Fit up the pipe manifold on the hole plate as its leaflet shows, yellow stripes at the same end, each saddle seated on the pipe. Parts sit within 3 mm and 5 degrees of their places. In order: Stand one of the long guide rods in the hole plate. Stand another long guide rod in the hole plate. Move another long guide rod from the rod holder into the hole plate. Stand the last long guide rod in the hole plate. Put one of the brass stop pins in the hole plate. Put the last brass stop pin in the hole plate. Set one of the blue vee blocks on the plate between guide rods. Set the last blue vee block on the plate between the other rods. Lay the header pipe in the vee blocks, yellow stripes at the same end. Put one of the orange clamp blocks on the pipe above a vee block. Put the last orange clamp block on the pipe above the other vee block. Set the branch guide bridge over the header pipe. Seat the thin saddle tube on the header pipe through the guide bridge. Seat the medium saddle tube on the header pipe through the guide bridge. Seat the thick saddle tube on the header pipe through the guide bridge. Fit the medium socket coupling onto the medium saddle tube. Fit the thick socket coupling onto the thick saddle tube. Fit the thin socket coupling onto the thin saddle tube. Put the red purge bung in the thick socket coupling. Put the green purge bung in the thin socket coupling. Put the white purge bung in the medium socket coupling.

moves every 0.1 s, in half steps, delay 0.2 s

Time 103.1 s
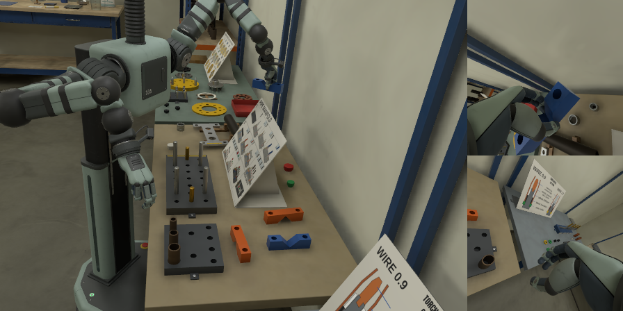C527 R454635452500600500562500422024t512521605i520557605m505557606r492534556e376589471 L548624656495600495443493418024t513479604i519442605m505442605r492464547e489531658

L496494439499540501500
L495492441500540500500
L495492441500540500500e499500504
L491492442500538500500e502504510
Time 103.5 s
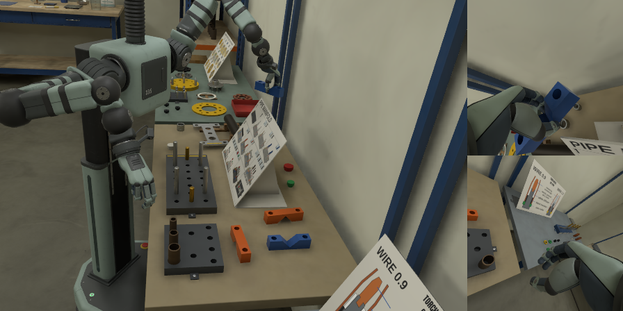C527 R454635452500600500562500422024t512521605i520557605m505557606r492534556e376589471 L548623644494600495424492435024t513479604i519442605m505442605r492464547e487530656

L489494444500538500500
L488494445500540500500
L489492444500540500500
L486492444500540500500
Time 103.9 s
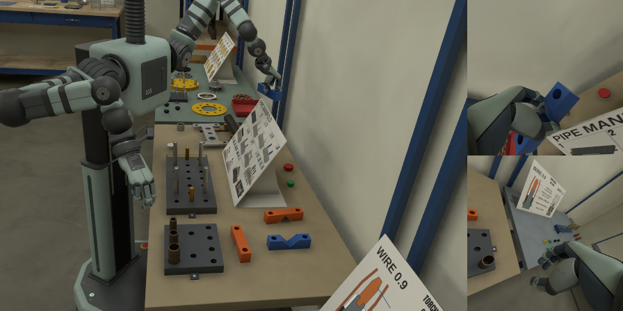C527 R454635452500600500562500422024t512521605i520557605m505557606r492534556e376589471 L546622630492600498408492462024t513479604i519442605m505442605r492464547e486530657

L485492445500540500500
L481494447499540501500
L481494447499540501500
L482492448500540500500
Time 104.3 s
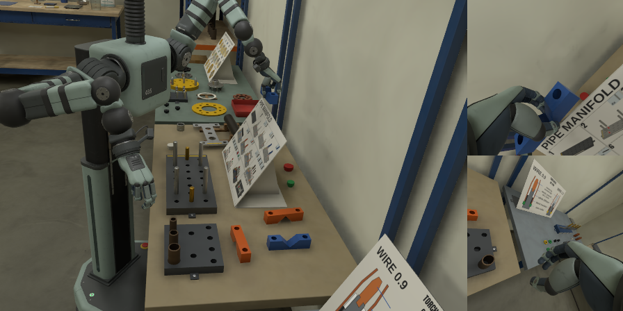C527 R454635452500600501562500422024t512521605i520557605m505557606r492534556e376589471 L544621620492600500401492487024t513479604i519442605m505442605r492464547e485529657

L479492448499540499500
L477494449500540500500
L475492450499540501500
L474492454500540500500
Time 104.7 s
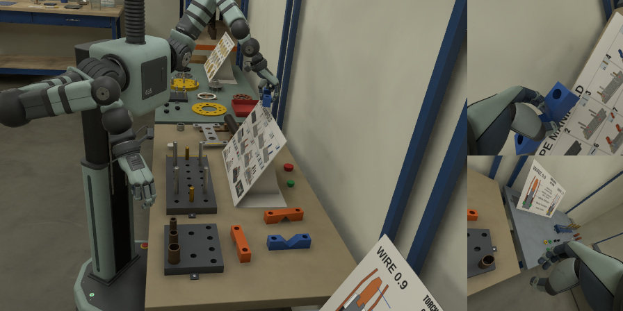C527 R454635452500600501562500422024t512521605i520557605m505557606r492534556e376589471 L540620608493600502402492516024t513479604i519442605m505442605r492464547e485529657

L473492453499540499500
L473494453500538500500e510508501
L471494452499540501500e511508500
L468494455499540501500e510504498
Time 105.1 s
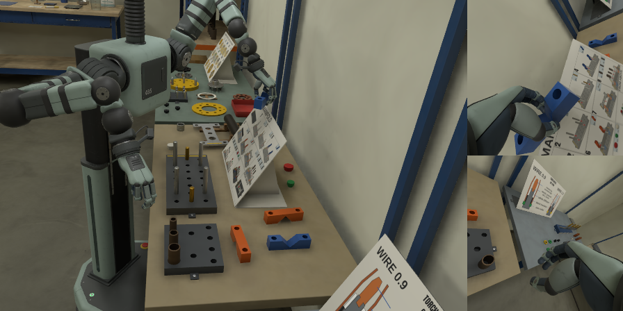C527 R454635452500600501562500422024t512521605i520557605m505557606r492534556e376589471 L534619598494600505410492543024t513479604i519442605m505442605r492464547e486529657

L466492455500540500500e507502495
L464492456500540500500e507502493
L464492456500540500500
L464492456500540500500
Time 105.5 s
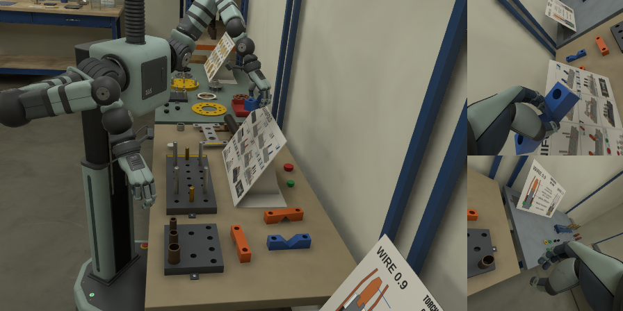C527 R454635452500600501562500422024t512521605i520557605m505557606r492534556e376589471 L528618588495600506426492567024t513479604i519442605m505442605r492464547e487530656

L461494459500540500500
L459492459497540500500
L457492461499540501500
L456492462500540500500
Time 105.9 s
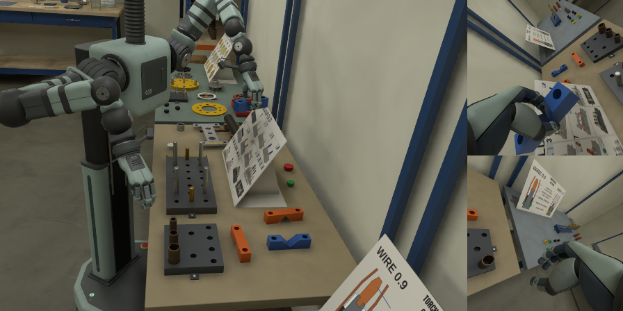C527 R454635452500600501562500422024t512521605i520557605m505557606r492534556e376589471 L520617579497600507448492585024t513479604i519442605m505442605r492464547e489530654

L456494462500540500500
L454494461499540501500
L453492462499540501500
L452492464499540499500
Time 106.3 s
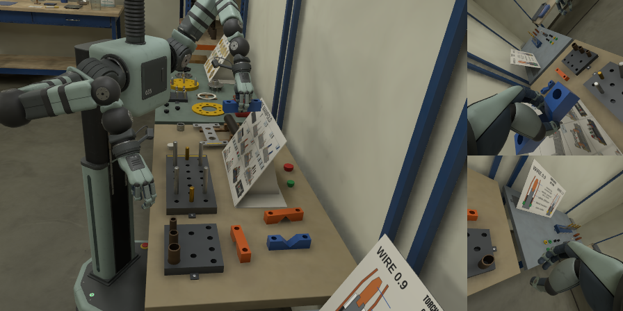C527 R454635452500600501562500422024t512521605i520557605m505557606r492534556e376589471 L512616570499600508475492596024t513479604i519442605m505442605r492464547e490530649

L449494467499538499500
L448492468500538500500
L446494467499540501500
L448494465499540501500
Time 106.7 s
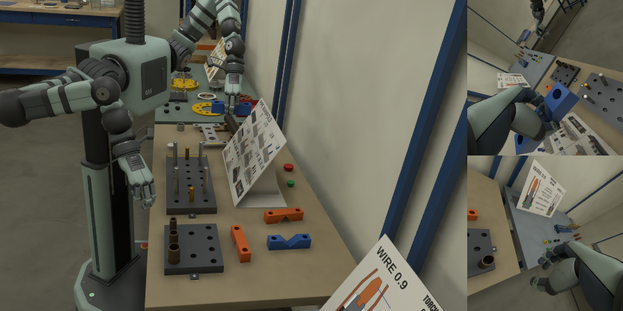C527 R454635452500600501562500422024t512521605i520557605m505557606r492534556e376589471 L502615562501600508503492600024t513479604i519442605m505442605r492464547e491529644

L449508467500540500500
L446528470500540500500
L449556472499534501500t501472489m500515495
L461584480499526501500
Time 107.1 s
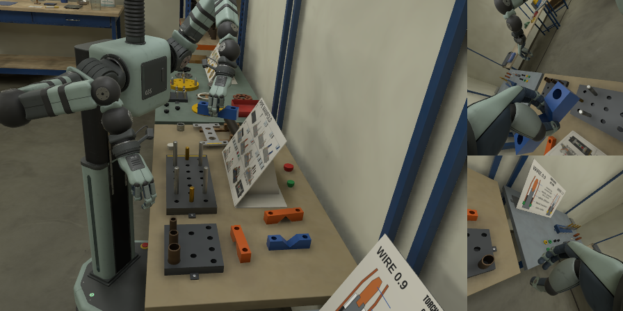C527 R454635452500600501562500422024t512521605i520557605m505557606r492534556e376589470 L489619554503600507535492593024t512479604i519442605m505442605r492464547e493530634

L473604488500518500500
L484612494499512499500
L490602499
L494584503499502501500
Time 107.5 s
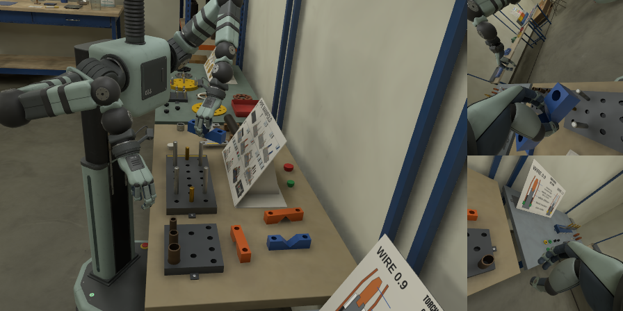C527 R454635452500600501562500422024t512521605i520557605m505557606r492534556e376589470 L485638550504600507545492589024t510478604i519442605m506441606r492464547e501539619

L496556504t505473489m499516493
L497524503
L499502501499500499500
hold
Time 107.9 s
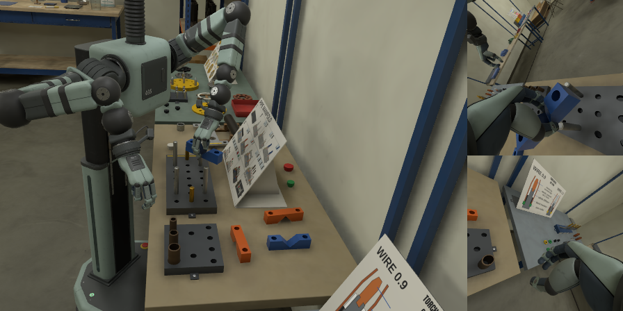C527 R454635452500600501562500422024t512521605i520557605m505557606r492534556e376589471 L484651550504600506546493588024t511478604i519442605m506441605r492464547e506547612

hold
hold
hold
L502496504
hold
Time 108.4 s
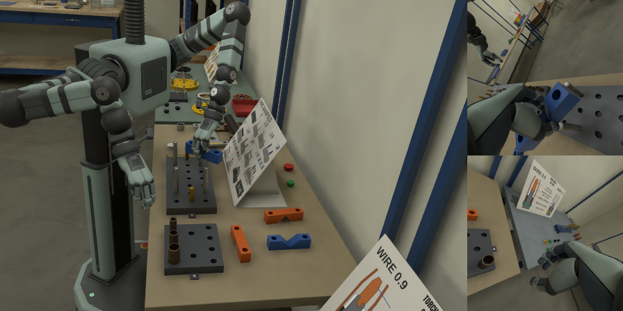C527 R454635452500600501562500422024t512521605i520557605m505557606r492534556e376589470 L484651550504600506546493588024t511478604i519442605m506441605r492464547e506547612

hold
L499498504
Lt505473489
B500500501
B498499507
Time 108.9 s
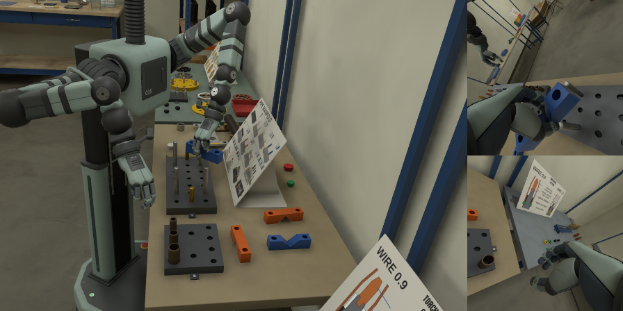C527 R454635452500600501562500422024t512521605i520557605m505557606r492534556e376589471 L485651550504600506546493588024t512478604i519442605m506441605r492464547e506547613

B494498518
B489496532
B484494546
B480493557
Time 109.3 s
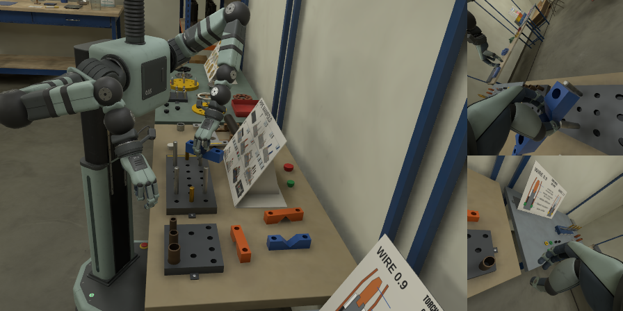C527 R459636454500600501566501425024t512521605i520557605m505557606r492534556e379589469 L485651554504600506542493590024t513478604i519442605m506442605r492464547e503547617

B477492566
B475490573
B474489577
B474489578
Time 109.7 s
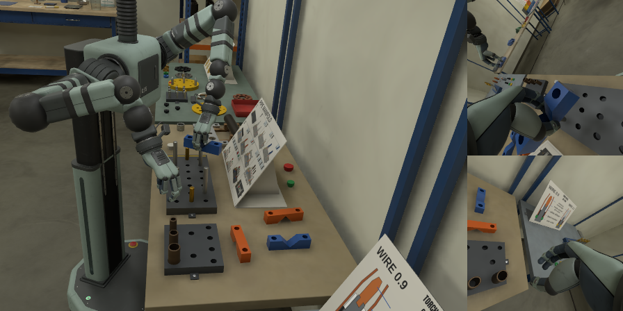C527 R472635465500600501577500436024t512521605i520557605m505557606r492534556e393589466 L481651567503600507527493596024t513478604i519442605m506442605r492464547e487547635

B475490577
B476490574
B477491567
B480492558
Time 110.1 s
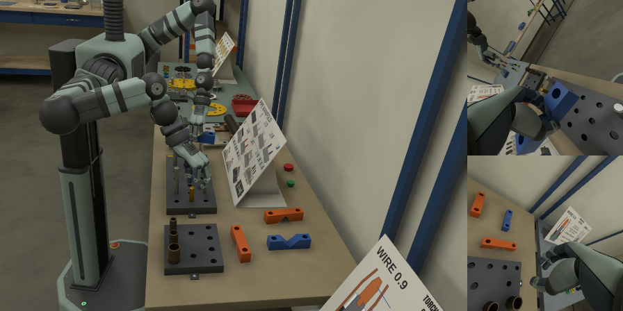C527 R488635482500600501589500455024t512521605i520557605m505557606r492534556e411589466 L474651584501600507505493600024t513478604i519442605m506442605r492464547e465547651

B484494548
B488496536
B492498523
Lt502473490
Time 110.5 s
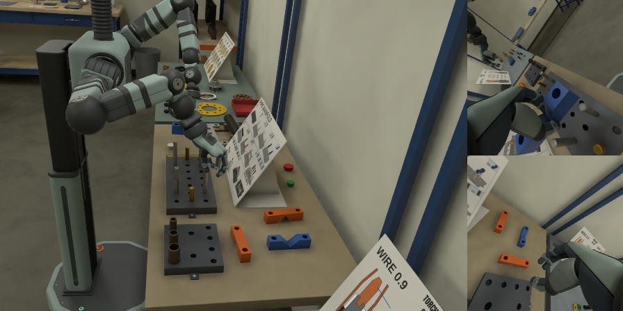C527 R497635497500600501596500471024t512521605i520557605m505557606r492534556e422589468 L466651595500600507488493599024t514478604i519442605m506442605r492464547e449547659

hold
hold
hold
hold
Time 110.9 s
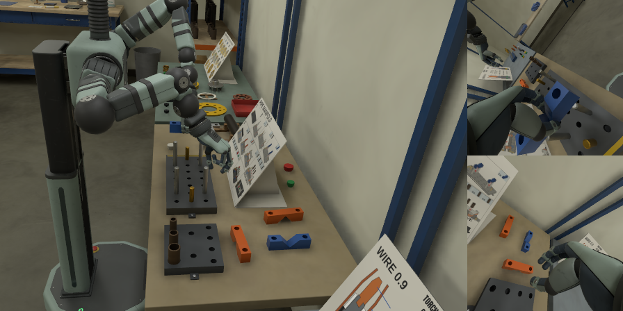C527 R498635499500600500596501473024t512521605i520557605m505557606r492534556e423589468 L466651597500600507487493599024t513479604i519442605m506442605r492464547e447547660

hold
hold
hold
L499500501
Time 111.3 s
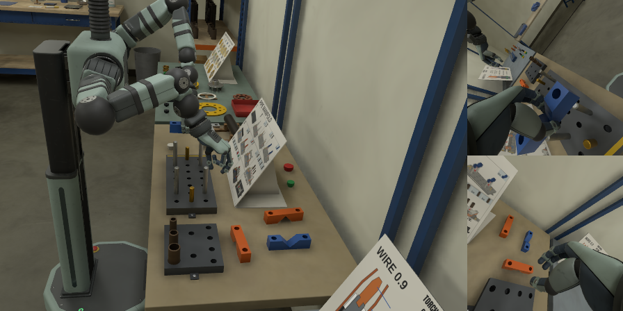C527 R498635499500600501596500472024t512521605i520557605m505557606r492534556e423589468 L465651597500600507487493599024t513479604i519442605m506442605r492464547e447547660

L499516499
L500530494
L500524497
hold
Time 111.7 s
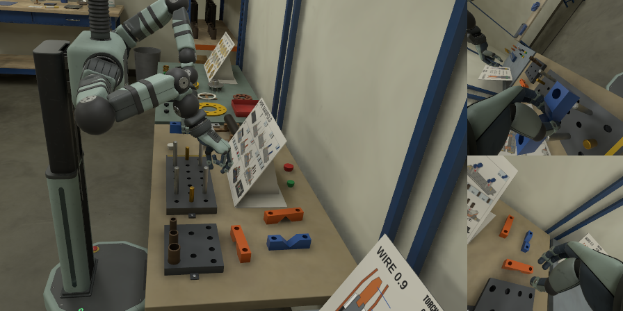C527 R498635499500600500596500473024t512521605i520557605m505557606r492534556e423589468 L466653596500600507487493599024t513479604i519442605m506442605r492464547e449549658

L499498501
L496498502
hold
hold
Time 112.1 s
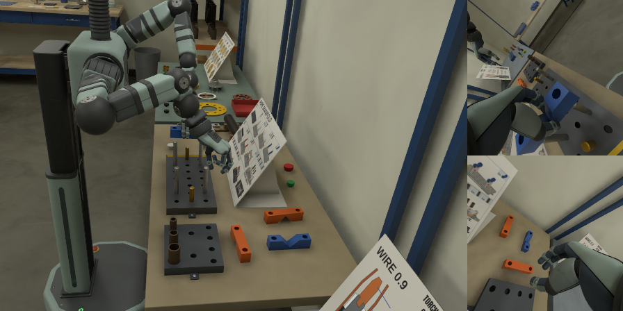C527 R498635499500600500596500472024t512521605i520557605m505557606r492534556e423589468 L466656596500600507487493599024t513479604i519442605m506442605r492464547e450551658

L501500501498500496500
L506506503497500492500
L503518503
L499526504
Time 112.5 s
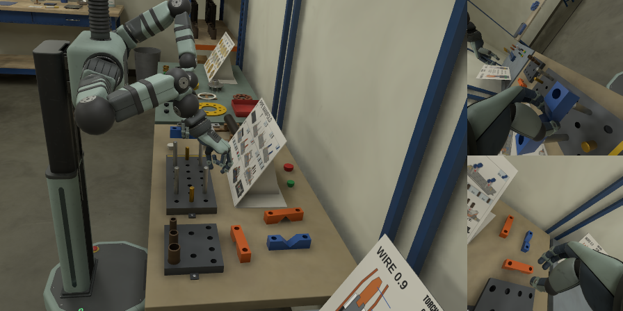C527 R498635499500600501596500473024t512521605i520557605m505557606r492534556e423589468 L466656596502600507486494599024t513479604i519442605m506442605r492464547e450551658

L497524503
L499522501
L497530500
L497542500
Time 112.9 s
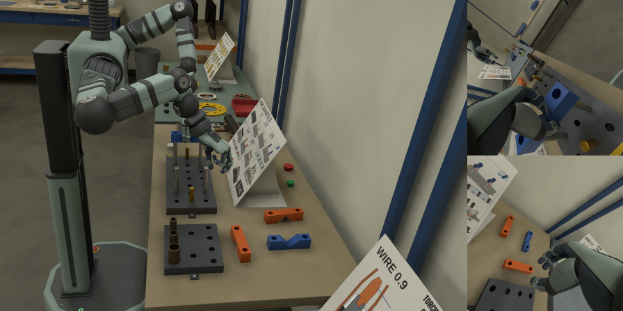C527 R498635499500600500596500473024t512521605i520557605m505557606r492534556e423589468 L467662596503600506486495599024t513479604i519442605m506442605r492464547e453556658

L497556500
L499568501499498499500
L497572500
L497568500
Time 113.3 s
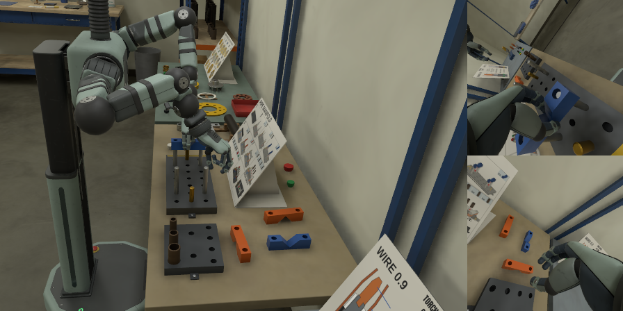C527 R498635499500600501596500472024t512521605i520557605m505557606r492534556e423589468 L467672596503600506486494599024t513479604i519442605m506442605r492464547e458566656

L497558500
L497544500
L497522500t501472489i499515495
hold
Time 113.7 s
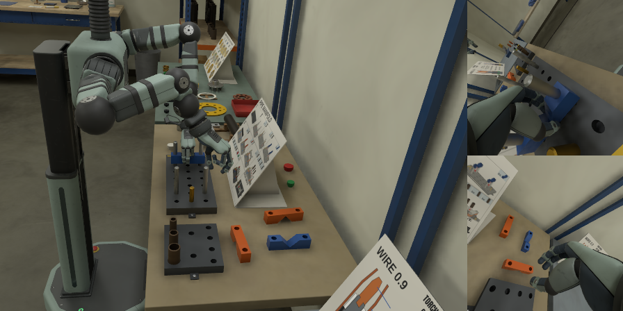C527 R498635499500600500596500472024t512521605i520557605m505557606r492534556e423589468 L467686596503600506486495599024t513479604i519442605m506442605r492464547e461577654

hold
hold
L497500500t501478493i499511497m499511496
Lt500492499i500504500m500504499
Lt500501500i500499500m500499500
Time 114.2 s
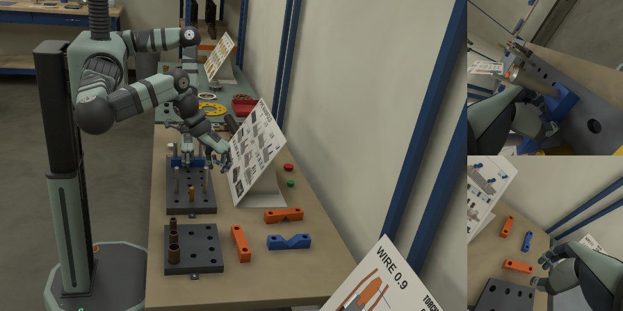C527 R498635499500600501596500472024t512521605i520557605m505557606r492534556e423589468 L467688595504600506485495599028t513482604i520442605m505441605r492464547e461578654

hold
Li500499500m500499500
L497500503t500499500i500499500m500499500
Lt500502500i500496500m500497500
Lt500506500i500492500m500494500r500501502
Lt500505500i500491500m500496500r500502505
Lt500502500i500492500r500502506
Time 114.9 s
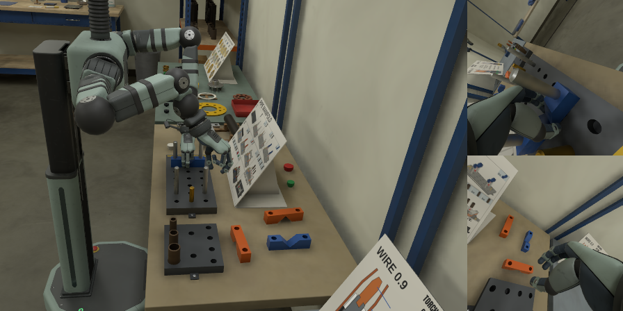C527 R498635499500600501596500472024t512521605i520557605m505557606r492534556e423589468 L467688596504600506486495599031t512483604i520440605m505439605r492464547e461578654

L499496501r500501505
L499474501i500496500r500500504
L499448501t500499500i500501500e489454512
L499422501i500504500e481434515
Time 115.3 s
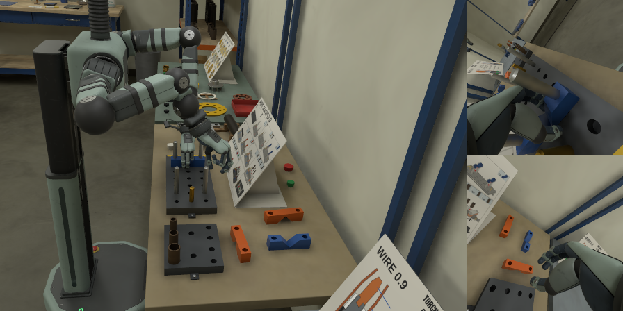C527 R498635499500600500596500472024t512521605i520557605m505557606r492534556e423589468 L467687596504600506486495599040t512486604i520431605m505436605r492467553e461576654

L497404503i500505500
L497398503
L499402507
L504420528501488501500
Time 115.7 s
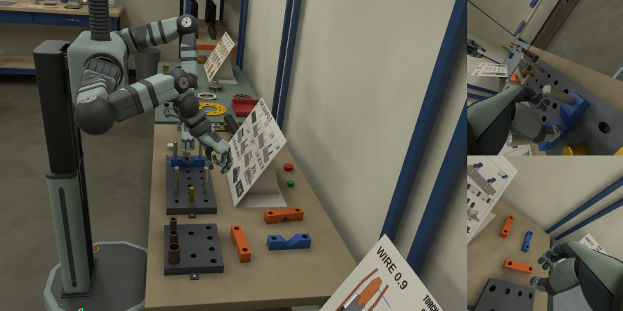C527 R498635499500600501596500472024t512521605i520557605m505557606r492534556e423589468 L467670596504600505485495599038t512486604i520435605m505436605r492466555e455560657

L512440552500476500500
L519462571499466501500
L520474581499462501500
L520482584499462501500
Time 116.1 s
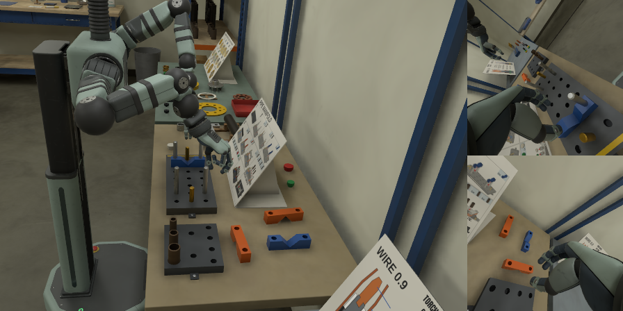C527 R498635499500600501596500472024t512521605i520557605m505557606r492534556e423589468 L469655602503600506475495597037t512486604i520435605m505436605r492466555e447549666

L518484581499462499500
L515486579500462500500
L516486580500462500500
L513486580500462500500e460496553
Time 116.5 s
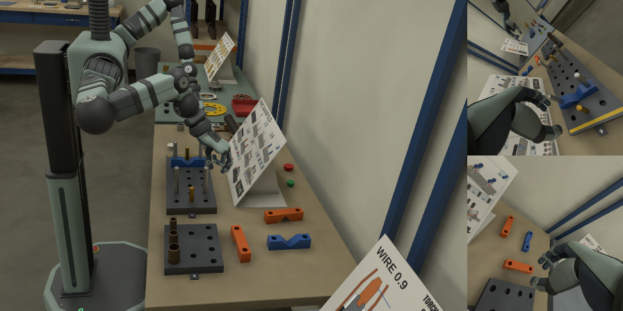C527 R498635499500600500596500473024t512521605i520557605m505557606r492534556e423589468 L473651619501600505449496586037t512486604i520435605m505436605r492466555e438546678

L510486580499462499500e457496550
L508486583499460499500e455494543
L506486582499460499500e453494536
L503484579500460500500e453494533
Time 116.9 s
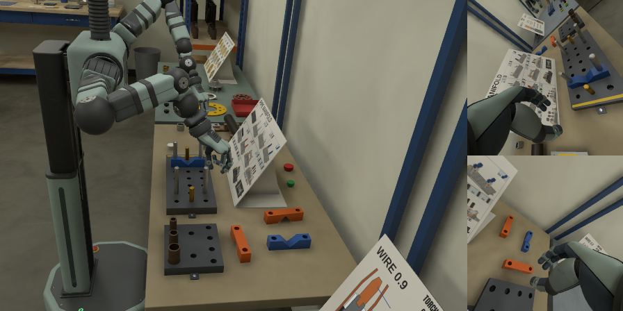C527 R498635499500600501596500473024t512521605i520557605m505557606r492534556e423589468 L476649636500600504427497569037t512486604i520435605m505436605r492466555e429545688

L500484579500462500500e453494530
L499484578500462500500
L496486578499462499500
L495486577499462499500
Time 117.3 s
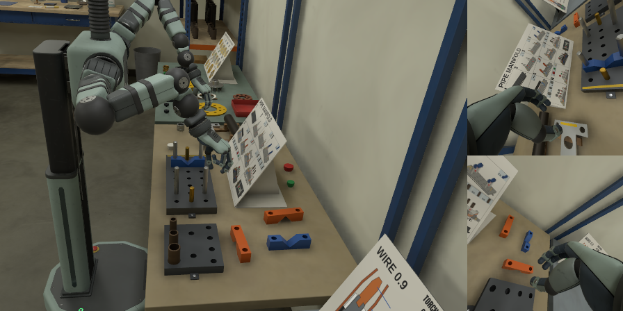C527 R498635499500600501596500473024t512521605i520557605m505557606r492534556e423589468 L477645654499600503409497542037t512486604i520435605m505436605r492466555e419543694

L493486578500462500500
L492486577500462500500
L489486577499462499500
L485486576500462497500
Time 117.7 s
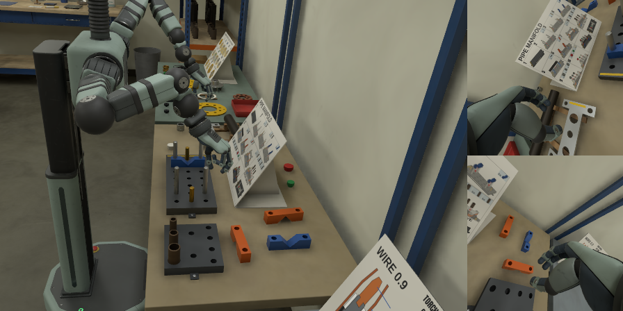C527 R498635499500600500596500473024t512521605i520557605m505557606r492534556e423589468 L476643668498600502402498519037t512486604i520435605m505436605r492466555e409543698

L482484576501460499500
L481484577500460500500
L480486574500462500500
L479486573500462500500e477486492
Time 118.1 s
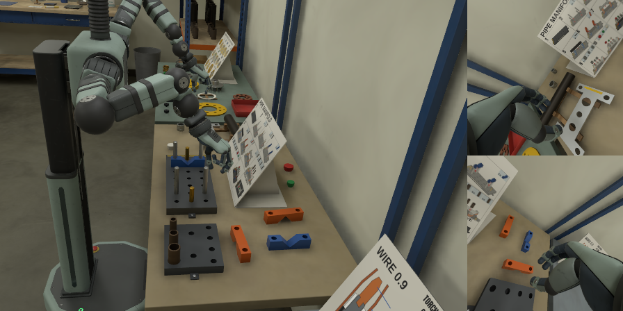C527 R498635499500600500596500473024t512521605i520557605m505557606r492534556e423589468 L473640684499600501400499491037t512486604i520435605m505436605r492466555e401541699

L476486576501462499500e493468469
L475484575500462497500e507458454
L475484572500462497500e512462454
L478486559500468500500e511476470
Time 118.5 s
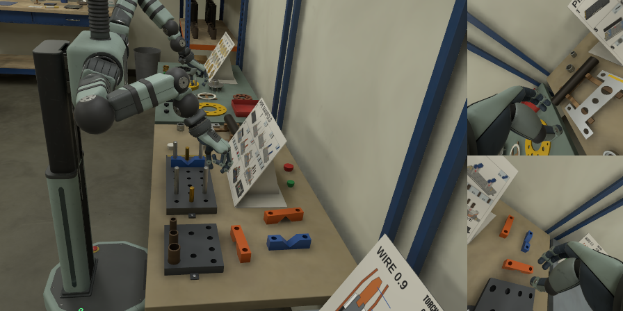C527 R498635499500600500596500472024t512521605i520557605m505557606r492534556e423589468 L468637701500600500408500461037t512486604i520435605m505436605r492466555e398535694

L482492546500476500500e508488483
L488496527500486500500
hold
hold
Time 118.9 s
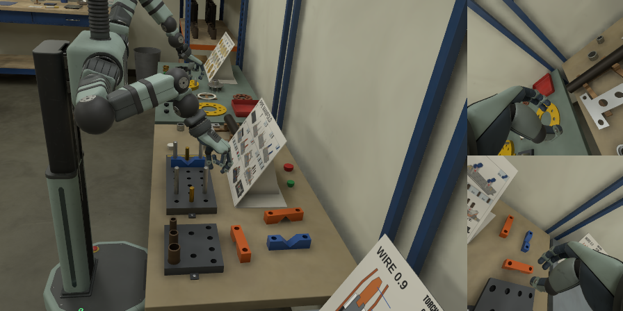C527 R498635499500600500596500473024t512521605i520557605m505557606r492534556e423589468 L465635711500600500416500446037t512486604i520435605m505436605r492466555e399532690

hold
hold
hold
L497500500
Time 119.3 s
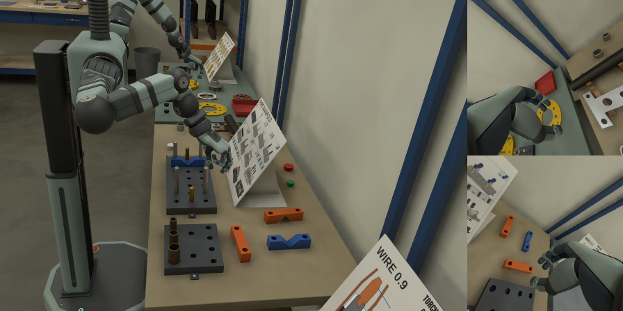C527 R498635499500600500596500473024t512521605i520557605m505557606r492534556e423589468 L465635711500600500417500445037t512486604i520435605m505436605r492466555e399532690

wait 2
L497500500 B501497500
B504489500
B509477500
B514465500
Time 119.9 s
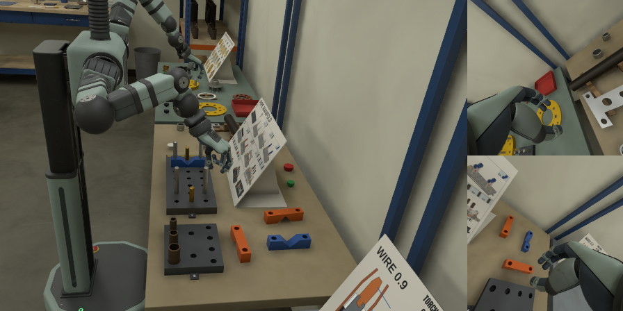C527 R498635498500600500596500473024t512521605i520557605m505557606r492534556e424589467 L465635710500600499417500445037t512486604i520435605m505436605r492466555e400532688

B518455500
B522447500
B524442500
B525439500
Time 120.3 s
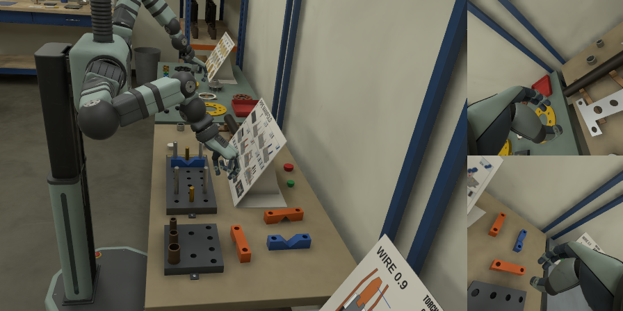C527 R508635481500600501596500472024t512521605i520557605m505557606r492534556e433589451 L475635693500600500416500445037t512486604i520435605m505436605r492466555e410532672

B524439500
B523442500
B521447500
B518455500
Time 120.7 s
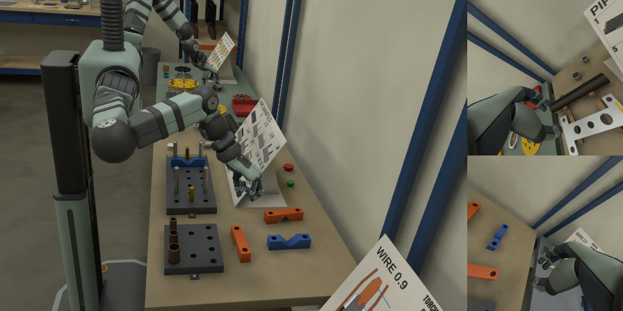C527 R522635458500600500596500473024t512521605i520557605m505557606r492534556e447589427 L489635670500600500417500445037t512486604i520435605m505436605r492466555e423532649

B514465500
B509476500
B504489500
hold
